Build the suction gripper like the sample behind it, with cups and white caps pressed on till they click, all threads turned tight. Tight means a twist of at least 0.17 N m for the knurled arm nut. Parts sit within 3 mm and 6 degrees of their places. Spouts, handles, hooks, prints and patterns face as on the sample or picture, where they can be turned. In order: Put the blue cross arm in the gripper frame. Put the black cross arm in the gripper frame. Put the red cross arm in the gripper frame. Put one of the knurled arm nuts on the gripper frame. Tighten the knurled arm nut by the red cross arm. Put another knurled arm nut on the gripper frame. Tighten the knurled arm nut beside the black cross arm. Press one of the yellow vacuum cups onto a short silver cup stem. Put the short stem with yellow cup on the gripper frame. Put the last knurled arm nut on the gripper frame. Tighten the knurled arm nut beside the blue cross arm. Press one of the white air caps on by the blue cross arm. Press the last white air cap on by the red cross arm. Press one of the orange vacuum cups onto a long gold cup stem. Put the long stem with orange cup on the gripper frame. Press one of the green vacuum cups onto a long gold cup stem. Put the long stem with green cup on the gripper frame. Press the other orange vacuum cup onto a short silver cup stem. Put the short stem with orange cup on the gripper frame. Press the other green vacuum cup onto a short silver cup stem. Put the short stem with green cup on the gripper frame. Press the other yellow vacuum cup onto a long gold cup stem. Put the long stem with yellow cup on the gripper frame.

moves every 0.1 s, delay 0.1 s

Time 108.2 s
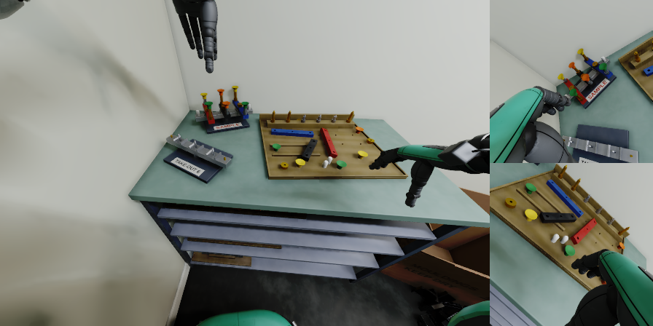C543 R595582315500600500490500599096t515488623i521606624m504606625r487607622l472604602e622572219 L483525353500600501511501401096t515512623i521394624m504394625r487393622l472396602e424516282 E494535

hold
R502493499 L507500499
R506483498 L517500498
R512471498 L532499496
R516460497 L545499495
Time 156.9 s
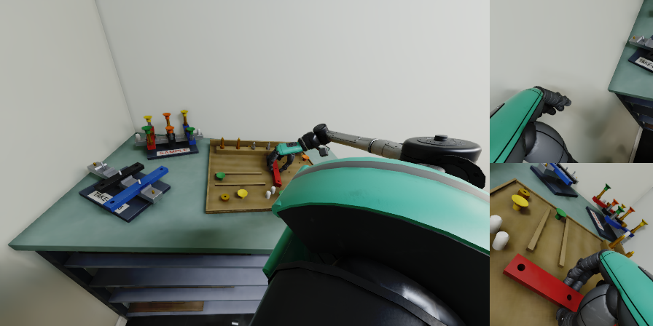C536 R547607387480598501402480503029t515525624i523568625m506569625r491540566l479539559e596541311 L416533247499600500582501442096t515512623i521394624m504394625r487393622l472396602e405520161 E445531

Rt501519495i499491498m500491497l501500497
Rr500500497
Ri499491498m500492498r499500497l501501497
hold
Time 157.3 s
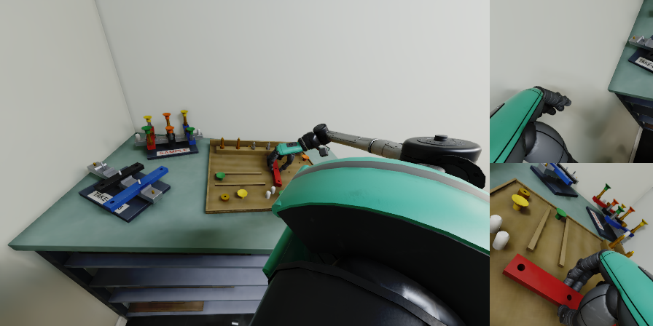C536 R547607387480598501402480503023t515529624i523567625m506567624r490540562l479539556e596541311 L416533247499600500582501442096t515512623i521394624m504394625r487393622l472396602e405520161 E445531

Rr500500497l500500498
Rt502516495r500500497l500500498
R499499500l500500498
R497492499r500501497l500501498
R492484498
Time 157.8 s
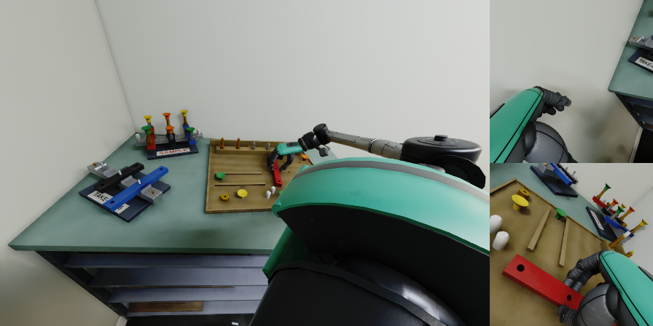C536 R547607386480598501402480503023t515529624i523566625m506567625r490540559l479540553e596541311 L416533247499600500582501442096t515512623i521394624m504394625r487393622l472396602e405520161 E445531

R476481495500502499500
R459483491500503498500r500501499l500501499
R449486488500504497500
R447487488500504497500
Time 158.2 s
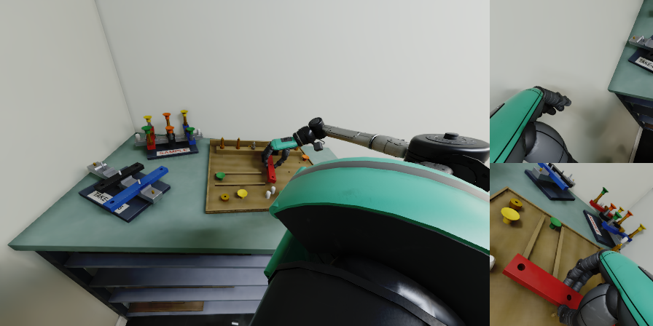C536 R535600384482598501402482506023t515529624i523567625m506567625r490541557l478541552e596538310 L416533247499600500582501442096t515512623i521394624m504394625r487393622l472396602e405520161 E445531

R447488488499504498500r499501499l500501499
R447488488499504498500
R448489488500504498500
R447489488500504498500
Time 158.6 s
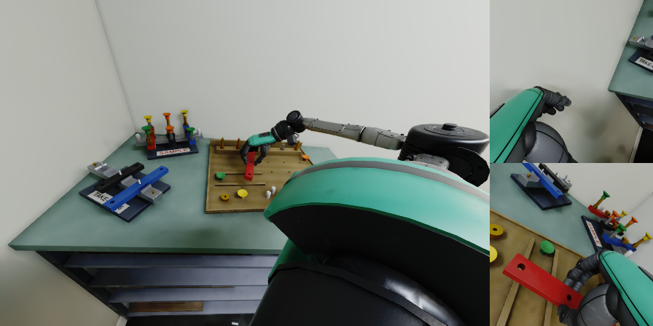C536 R513596379487599501402487512023t515529624i523567625m506567625r490542556l478542551e593535315 L416533247499600500582501442096t515512623i521394624m504394625r487393622l472396602e405520161 E445531

R447489488500504497500
R447489488500504497500
R447490488500504498500
R447490488500504498500
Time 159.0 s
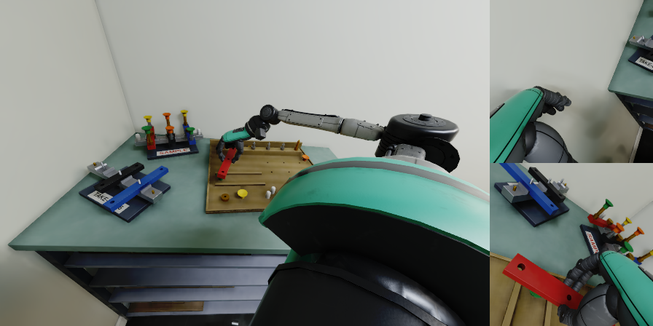C536 R491592374491600502402491518023t515529624i523567625m506567625r490542556l478542551e585536324 L416533247499600500582501442096t515512623i521394624m504394625r487393622l472396602e405520161 E445531

R447490488500504498500
R447490488499504498500
R447491488499504497500
R446491489500504497500
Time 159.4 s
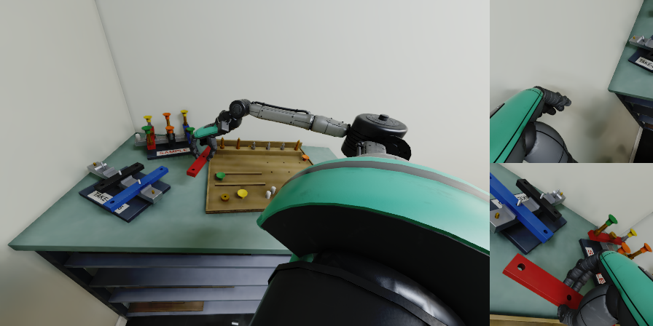C536 R468588369495600501403495523023t515529624i523567625m506567625r490542556l478542551e570543334 L416533247499600500582501442096t515512623i521394624m504394625r487393622l472396602e405520161 E445531

R446491488500504498500
R447490488500504498500e450512516
R447491488500504498500e446507513
R446491488500504498500
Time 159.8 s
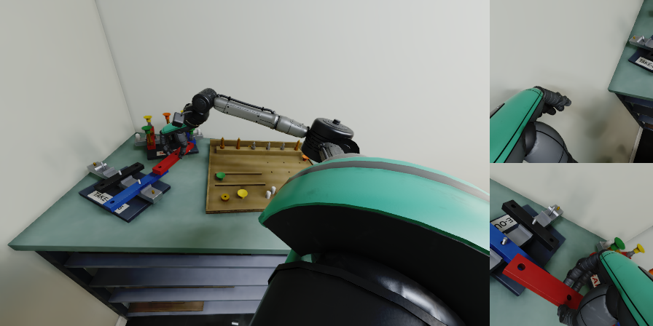C536 R446585364499600500404499529023t515529624i523567625m506567625r490542556l478542551e549549341 L416533247499600500582501442096t515512623i521394624m504394625r487393622l472396602e405520160 E445531

R447493488500504497500
R447493488500504497500
R447493489500504498500
R446494489500504498500
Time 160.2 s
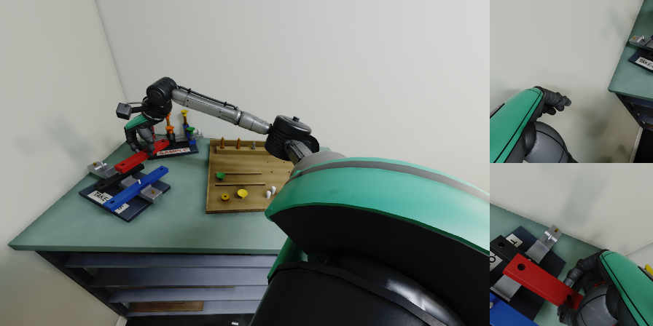C536 R424582359503600499406503534023t516529624i523567625m506567625r490542556l478542551e525550341 L416533247499600500582501442096t515512623i521394624m504394625r487393622l472396602e405520161 E445531

R447497488500504498500
R449499488500504498500
R459502491500503499500
R471505494500502500500
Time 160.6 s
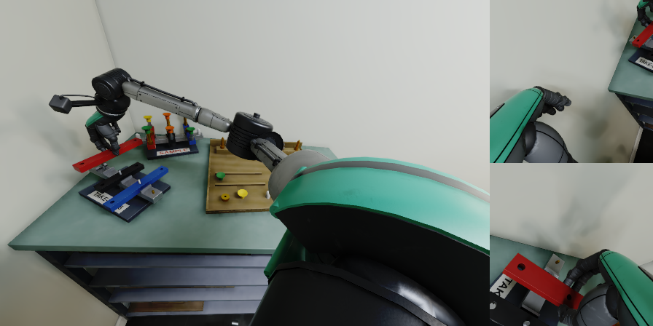C536 R402582354507600497408507540023t516529624i523567625m506567625r490542556l478542551e502548334 L416533247499600500582501442096t515512623i521394624m504394625r487393622l472396602e405520161 E445531

R486506498500501500500
hold
R501499501
hold
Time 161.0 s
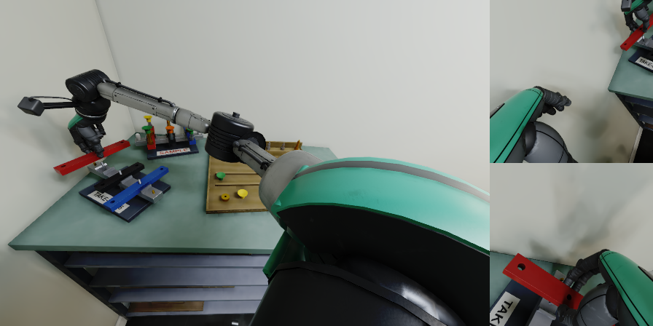C536 R397584353507600497409508541023t516529624i523567625m506567625r490542556l478542551e498548331 L416533247499600500582501442096t515512623i521394624m504394625r487393622l472396602e405520161 E445531

hold
R500501500
R501504499
R501505499e503501501
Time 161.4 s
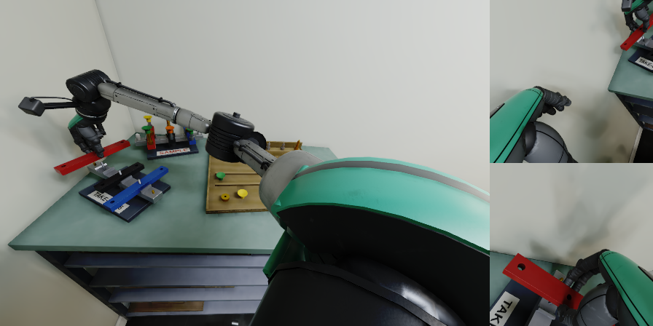C536 R397584353507600497409508541023t516529624i523567625m506567625r490542556l478542551e498549331 L416533247499600500582501442096t515512623i521394624m504394625r487393622l472396602e405520161 E445531

R501505499e503500501
R501504499e502500501
R501505499
R501505500
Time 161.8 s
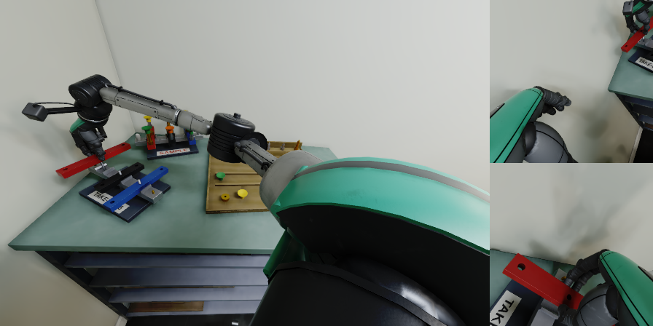C536 R397587353507600497409507541023t516529624i523567625m506567625r490542556l478542551e499549332 L416533247499600500582501442096t515512623i521394624m504394625r487393622l472396602e405520161 E445531

R500505500
R500505500
R500504500
R500504500
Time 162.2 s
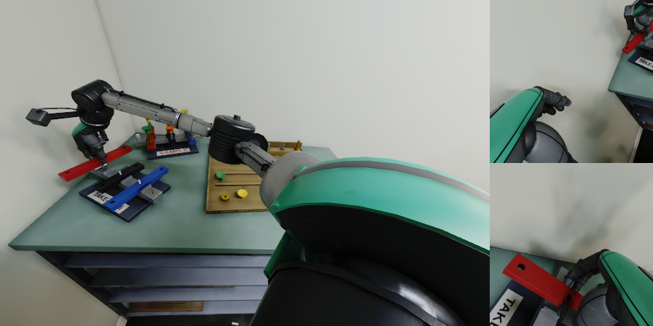C536 R397589353507600497409508541023t516529624i523567625m506567625r490542556l478542551e499550332 L416533247499600500582500442096t515512623i521394624m504394625r487393622l472396602e405520161 E445531

R501504500
R501505499
R500505499
R500505499t501515496m499492497r500501500
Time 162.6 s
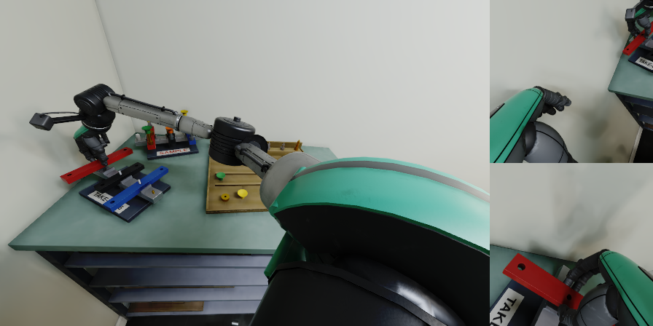C536 R397592353507600497409507541023t516529624i523567625m506567625r490542556l478542551e499551332 L416533247499600500582501442096t515512623i521394624m504394625r487393622l472396602e405520161 E445531

R500505500
R500505500
R500504500
hold
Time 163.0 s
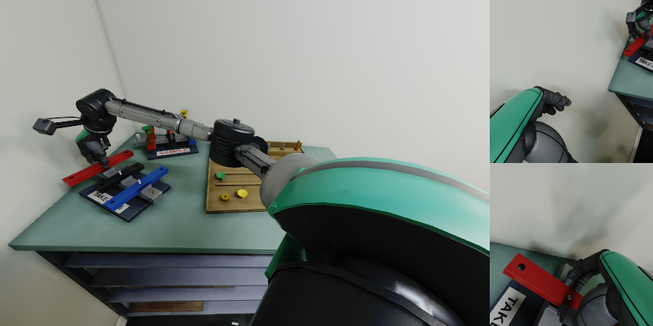C536 R397594353507600497409508541023t515529624i523567625m506567625r490543556l478542551e499552332 L416533247499600500582501442096t515512623i521394624m504394625r487393622l472396602e405520161 E445531

hold
R501499499t501512497i499493498m500494498
Rt500505499i500497499m500498499
Rt500499500i500501500m500501500
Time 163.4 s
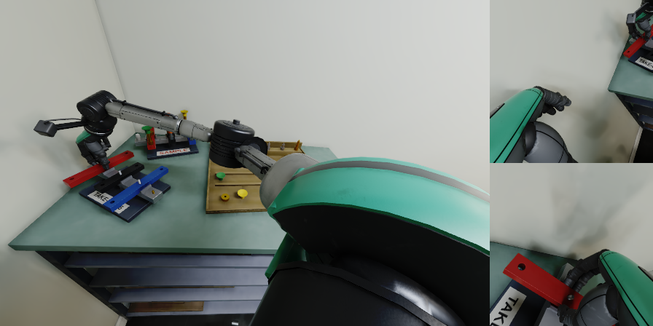C536 R397594353507600497409507541023t515528624i523567625m506567625r490543556l478542551e499553332 L416533247499600500582501442096t515512623i521394624m504394625r487393622l472396602e405520161 E445531

Rt500499500m500501500
Rt500498500i500502500m500502500
Rt500498500i500502500m500502500
R500500500500499500500t500496500i500504500m500503500
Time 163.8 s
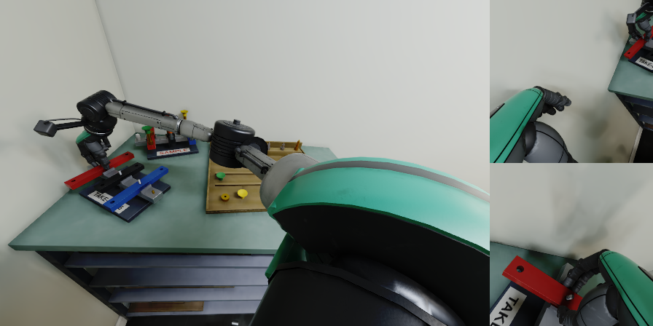C536 R397594353507600497409507541027t515527624i523569625m506569625r490543556l478542551e499552332 L416533247499600500582501442096t515512623i521394624m504394625r487393622l472396602e405520161 E445531

Rt500496500i500503500r500499501l500499501
Rm500502500r500500503
Rt500498500r500500504l500499504
Rr500499503l501497505
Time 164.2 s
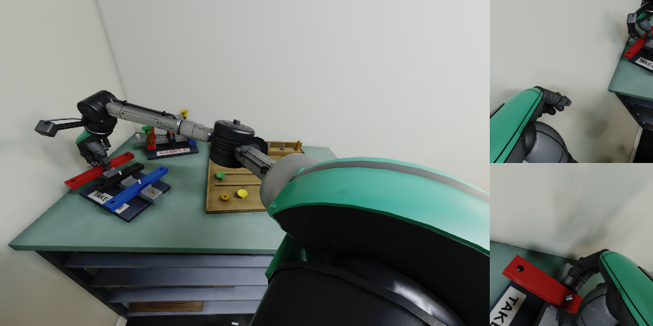C536 R397594353507600497409507540034t515523624i523572625m506572625r490542558l478541552e499553332 L416533247499600500582501442096t515512623i521394624m504394625r487393622l472396602e405520161 E445531

Rt500499500r500498506l501498506
Rl501499504
Rm501500500r500499504l500501503
Rr500500502l501500502
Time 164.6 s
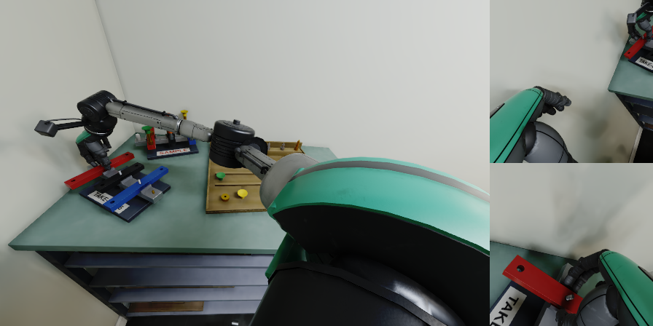C536 R397594353507600497409507540035t515522624i523572625m506572625r490541564l478539558e499553332 L416533247499600500582501442096t515512623i521394624m504394625r487393622l472396602e405520161 E445531

R500498500r500500502
R501490500
R503480500
R515473502500498501500
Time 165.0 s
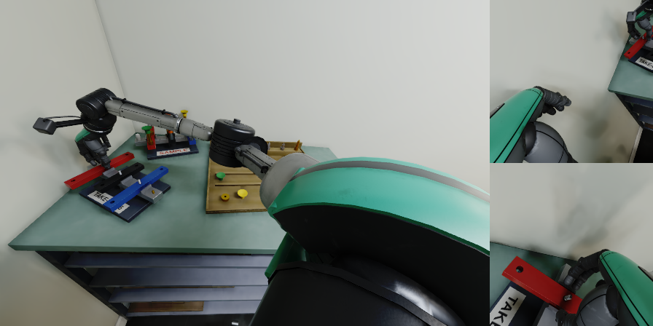C536 R397591353507600497409507540035t515522624i523572625m507572625r490541566l479539560e500551332 L416533247499600500582500442096t515512623i521394624m504394625r487393622l472396602e405520161 E445531

R531472504500497501500
R545480505500496501500e545496520
R552491503500496500500e553499518
R555500501500496500500e557502514
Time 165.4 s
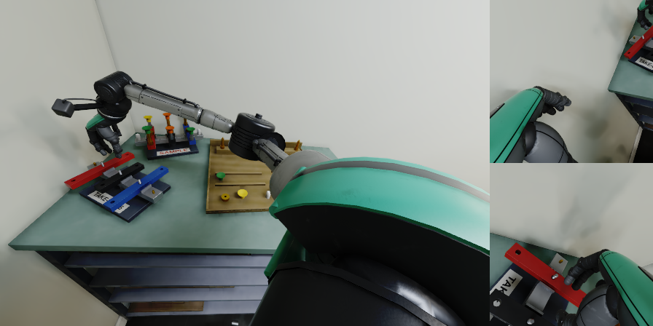C536 R413582355505600498407505535035t515522624i523572625m507572625r490541566l479539560e516550339 L416533247499600500582500442096t515512623i521394624m504394625r487393622l472396602e405520161 E445531

R556504499500495500500
R556506496499495501500
R555508495499495501500
R555509494499496500500
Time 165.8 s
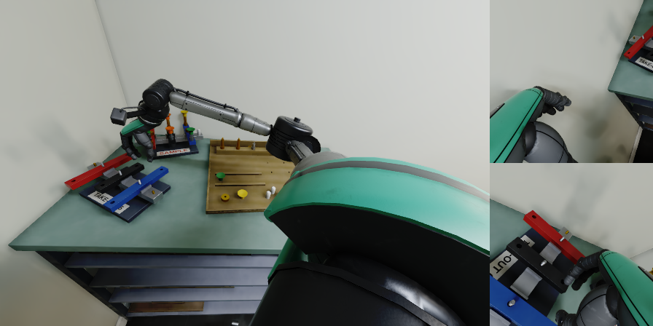C536 R436584354503600499404503529035t515522624i523572625m507572625r490541566l479539560e541550342 L416533247500600500582500442096t515512623i521394624m504394625r487393622l472396602e405520161 E445531

R554510493499496500500
R554510492499495500500
R554511492499495500500
R554512491500496501500
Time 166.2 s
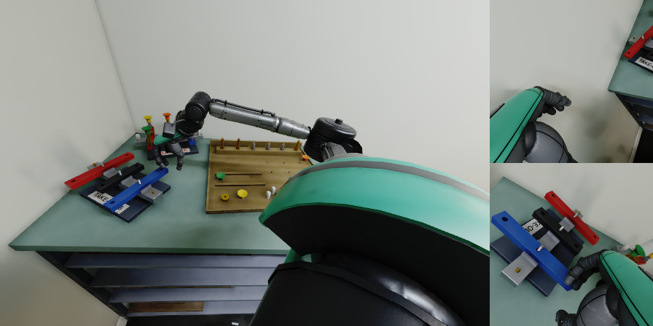C536 R458588351503600500403503523035t515522624i523572625m507572625r490541566l479539560e564546337 L416533247500600500582500442096t515512623i521394624m504394625r487393622l472396602e405520160 E445531

R553513490500496501500
R552513488499496501500e547478468
R552514488499495501500
R550516488499495501500
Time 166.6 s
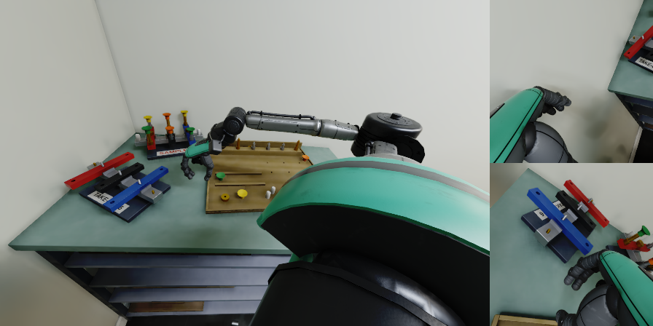C536 R480594346501600500401500517035t515522624i523572625m507572625r490541566l479539560e585536323 L416533247499600500582500442096t515512623i521394624m504394625r487393622l472396602e405520161 E445531

R548517488499496500500
R537517490499497500500
R525516493500498500500
R512510497
